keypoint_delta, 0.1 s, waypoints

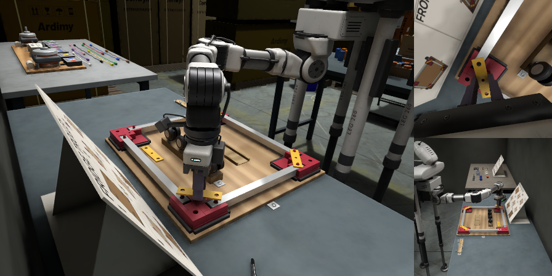R 0 363 479, 0 100 0, 16 0 99, 24. Base. Camera 420, 2 45 89, 100 -5 0

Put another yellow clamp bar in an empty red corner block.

R500513501504500520496501475 B500500500
